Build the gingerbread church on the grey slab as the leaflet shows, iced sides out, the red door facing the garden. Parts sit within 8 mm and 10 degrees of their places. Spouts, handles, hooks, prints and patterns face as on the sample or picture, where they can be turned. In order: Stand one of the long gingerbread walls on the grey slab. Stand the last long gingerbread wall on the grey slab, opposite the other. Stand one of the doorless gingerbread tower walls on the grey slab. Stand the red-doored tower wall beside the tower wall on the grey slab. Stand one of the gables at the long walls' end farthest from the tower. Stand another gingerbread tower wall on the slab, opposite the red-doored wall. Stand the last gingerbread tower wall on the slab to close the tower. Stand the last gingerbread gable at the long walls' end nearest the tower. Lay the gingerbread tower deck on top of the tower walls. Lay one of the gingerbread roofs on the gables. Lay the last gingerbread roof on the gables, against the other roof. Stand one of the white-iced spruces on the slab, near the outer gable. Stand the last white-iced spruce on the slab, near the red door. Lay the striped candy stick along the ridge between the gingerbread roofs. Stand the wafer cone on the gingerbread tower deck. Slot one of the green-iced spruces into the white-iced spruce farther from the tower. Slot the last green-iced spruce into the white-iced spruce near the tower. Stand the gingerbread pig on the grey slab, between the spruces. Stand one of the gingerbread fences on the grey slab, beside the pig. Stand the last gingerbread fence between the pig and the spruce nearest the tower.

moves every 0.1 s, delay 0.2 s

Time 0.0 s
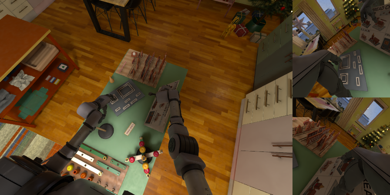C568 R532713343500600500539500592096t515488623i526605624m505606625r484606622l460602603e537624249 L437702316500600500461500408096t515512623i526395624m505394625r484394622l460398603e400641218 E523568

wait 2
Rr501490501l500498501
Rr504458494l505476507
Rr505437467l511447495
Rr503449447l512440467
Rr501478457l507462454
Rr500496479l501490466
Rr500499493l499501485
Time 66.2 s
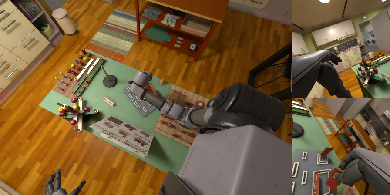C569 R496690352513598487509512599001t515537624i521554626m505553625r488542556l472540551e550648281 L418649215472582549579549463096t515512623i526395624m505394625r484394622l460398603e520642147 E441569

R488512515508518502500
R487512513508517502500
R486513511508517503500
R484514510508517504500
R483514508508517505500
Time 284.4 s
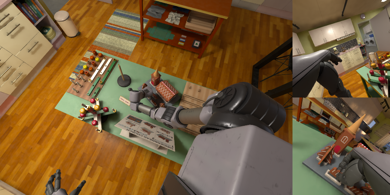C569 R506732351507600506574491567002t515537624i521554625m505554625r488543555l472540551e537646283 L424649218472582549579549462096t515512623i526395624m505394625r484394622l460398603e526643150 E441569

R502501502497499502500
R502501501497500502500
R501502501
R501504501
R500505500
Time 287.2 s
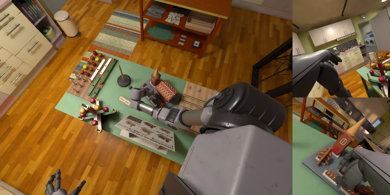C569 R507726350505600500571496571021t515529624i522564625m505564626r488542560l473539555e543648281 L424649218472582549579549462096t515512623i526395624m505394625r484394622l460398603e526643150 E441569

R503461486491486492500t500492500i501508500m500508500
R502466490492488493500t500490500i501510500m500510500
R501473494493491494500t500492500i501508500m500508500
R501482497495494496500
R500490499497497498500
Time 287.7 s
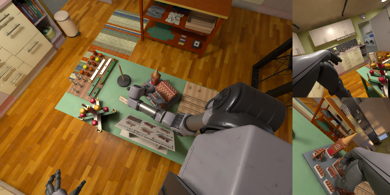C569 R509707343518598489553500585036t515522624i523572625m505572626r489540566l473538559e549649274 L424649218472582549579549462096t515512623i526395624m505394625r484394622l460398603e526643150 E441569

hold
R500499500
hold
hold
hold
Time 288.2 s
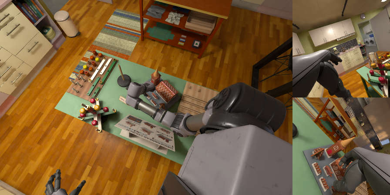C569 R509701342522596485548502587045t515517624i523577625m505577626r489540566l473538559e549649274 L424649218472582549579549462096t515512623i526395624m505394625r484394622l460398603e526643150 E441569

hold
hold
hold
hold
hold
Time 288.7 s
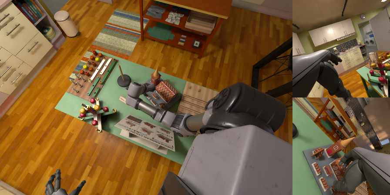C569 R509701342522596485549502587045t515517624i523577625m505577626r489540566l473538559e549649274 L424649218472582549579549462096t515512623i526395624m505394625r484394622l460398603e526643150 E441569

hold
hold
hold
hold
hold
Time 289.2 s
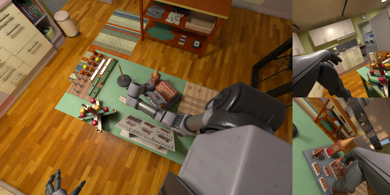C569 R509701342522596485549502587045t515517624i523577625m505577626r489540566l473538559e549649274 L424649218472582549579549462096t515512623i526395624m505394625r484394622l460398603e526643150 E441569

done
